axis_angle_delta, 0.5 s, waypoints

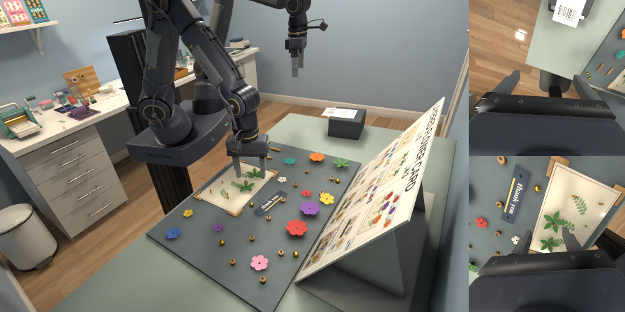R 414 -305 60, 0 0 -100, -99 -15 0, 62. L 468 162 228, 0 0 -100, 0 -100 0, 110. Base. Camera 652 -888 522, -37 76 -53, 92 36 -13

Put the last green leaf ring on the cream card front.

right position: 12.9 7.9 1.4; rotation: 0.00 0.00 1.00 33.4
left position: 0.0 0.0 0.0
base: 0.0 0.0 0.0
